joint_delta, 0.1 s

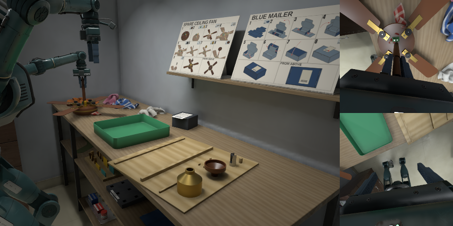R joints 150 20 -121 84 -35 96 -130, 404 -99 423, 0 0 -100, 0 -100 0, 110. L joints 98 71 -84 50 83 -102 -124, 438 638 203, 0 0 -100, 98 -22 0, 21. Torso joints 357. Base. Camera 235 -1155 477, 43 86 -26, 90 -44 1

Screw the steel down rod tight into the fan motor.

R500499500499500500500500 L500496501490500500484479 B500500500
